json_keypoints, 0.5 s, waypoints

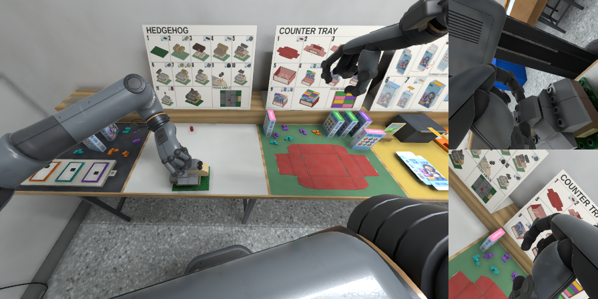R 398 -378 304, -1 -1 -100, 100 1 -1, 23, tips 17 19 108, 26 74 109, 6 44 74, -13 40 66. L 410 32 94, -12 -49 -86, 99 -5 -12, 14, tips 16 -25 107, 26 -67 109, 6 -45 63, -14 -43 56. Head -14 51. Camera 124 -19 493, 61 -15 -77, -24 -97 0
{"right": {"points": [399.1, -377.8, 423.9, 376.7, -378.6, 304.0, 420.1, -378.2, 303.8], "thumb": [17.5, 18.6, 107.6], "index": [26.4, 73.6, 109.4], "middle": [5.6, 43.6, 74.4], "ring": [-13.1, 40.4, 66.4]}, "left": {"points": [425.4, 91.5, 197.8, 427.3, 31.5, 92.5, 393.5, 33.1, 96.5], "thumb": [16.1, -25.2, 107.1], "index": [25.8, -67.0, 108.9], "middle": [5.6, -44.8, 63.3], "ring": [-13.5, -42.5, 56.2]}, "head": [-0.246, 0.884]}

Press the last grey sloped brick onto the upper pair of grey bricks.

{"right": {"points": [399.8, -377.5, 423.9, 377.3, -378.4, 304.0, 420.9, -377.9, 303.7], "thumb": [17.7, 18.7, 108.0], "index": [25.8, 73.7, 109.4], "middle": [5.6, 43.4, 74.3], "ring": [-13.3, 40.7, 66.2]}, "left": {"points": [425.6, 91.8, 185.2, 420.3, 32.2, 80.7, 400.5, 33.1, 83.1], "thumb": [19.5, -41.2, 101.1], "index": [24.8, -49.0, 99.9], "ring": [-13.4, -42.6, 56.1]}}
